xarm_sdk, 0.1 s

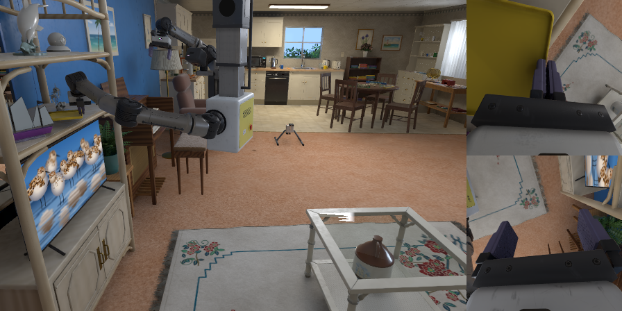R 442 -26 1459, 5 30 -95, 96 24 12, 94. L 660 381 1210, 34 -33 -88, -70 -71 -1, 2. Base. Camera -548 1584 1539, 30 -89 -35, -95 -32 1
right.set_servo_cartesian([442.0, -26.3, 1458.8, 172.6, -16.0, 106.1])
right.set_gripper_position(850)
left.set_servo_cartesian([660.3, 381.2, 1209.7, -179.6, -28.1, -44.8])
left.set_gripper_position(20)
base.move(0.0, 0.0, 0.0)

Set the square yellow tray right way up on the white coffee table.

right.set_servo_cartesian([441.9, -26.2, 1458.8, 172.6, -16.0, 106.1])
left.set_servo_cartesian([618.0, 358.4, 1213.6, -179.7, -28.1, -45.0])
left.set_gripper_position(2)
base.move(0.0, 0.1, 0.0)
